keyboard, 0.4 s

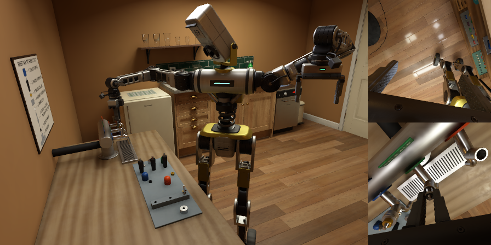R -413 417 1286, 0 100 0, 6 0 100, 14. L 453 219 783, 0 100 0, -94 0 33, 110. Base. Camera 641, -2 34 94, 100 5 0

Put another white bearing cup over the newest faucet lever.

R> f15 x5
